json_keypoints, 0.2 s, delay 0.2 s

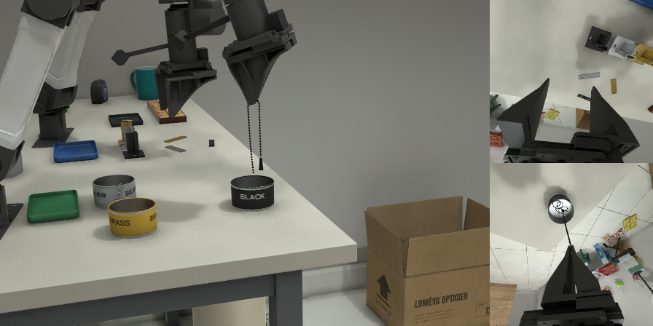R 476 -282 177, 32 -1 -95, 43 89 14, 3. L 339 55 104, 4 1 -100, -24 97 0, 75. Camera 371 -1332 363, 9 96 -27, 99 -10 -3
{"right": {"points": [438.5, -281.1, 291.0, 471.6, -292.1, 175.6, 481.2, -272.0, 178.7]}, "left": {"points": [333.9, 53.8, 224.0, 327.5, 101.0, 104.1, 350.0, 8.7, 104.2]}}

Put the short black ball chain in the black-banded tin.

{"right": {"points": [458.6, -281.2, 216.7, 470.3, -291.6, 97.2, 479.9, -272.5, 98.4]}, "left": {"points": [333.9, 53.7, 223.9, 327.5, 100.9, 104.0, 350.0, 8.6, 104.0]}}
